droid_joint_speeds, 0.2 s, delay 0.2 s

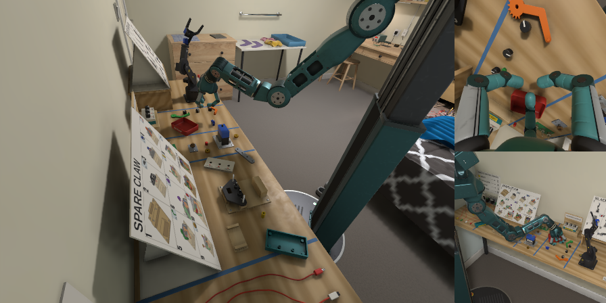R joints -3 30 82 -27 -69 -137, 637 -21 74, 20 -1 -98, -78 60 -17, 26, tips 0 -21 137, 18 11 136, -19 11 137. Torso joints 670. Base. Camera 190 814 565, 27 -72 -64, -92 -38 5

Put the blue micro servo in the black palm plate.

[-0.13, 0.14, -0.09, 0.07, -0.74, -0.22, 0.82, 0.000, 0.000, 0.000, 0.000, 0.000, 0.000, 0.000, 0.000, 0.000, 0.000, 0.000, 0.000, 0.00]
